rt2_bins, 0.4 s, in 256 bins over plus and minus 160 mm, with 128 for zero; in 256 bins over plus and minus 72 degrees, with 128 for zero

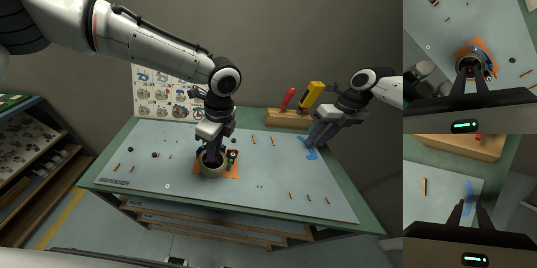R 570 -402 51, 0 -1 -100, 6 -100 1, 38. L 418 6 98, 0 0 -100, 89 -46 0, 23. Base. Head 8 45. Camera 150 10 466, 70 9 -71, 13 -99 0

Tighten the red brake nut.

0 128 128 128 128 128 128 180 129 128 128 128 128 50 227 128 128 128 128 128
